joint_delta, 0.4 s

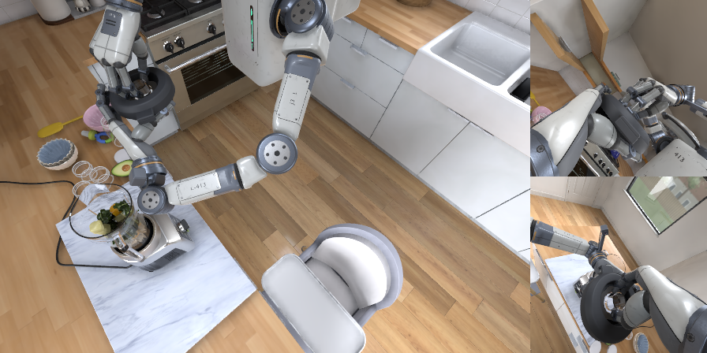R joints 111 25 -85 116 -101 79 -114, 390 37 1447, 1 -2 -100, 88 48 0, 27, tips 8 23 124, 25 63 124, 6 68 125, -10 43 56, -22 42 51. L joints 52 32 -63 63 -8 88 169, 393 43 1425, -81 -50 29, -57 79 -22, 96, tips 23 12 123, 21 -130 107, -1 -119 116, -18 -103 119, -31 -125 83. Torso joints 923. Camera 478 535 1825, -34 -38 -86, -77 64 1

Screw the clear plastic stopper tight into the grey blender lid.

R519448475480497573633484t521535487i496485495m499484494r500500500l500500500 L497510504517505484498500t506482504i500500500m504512503r504506501l500499501
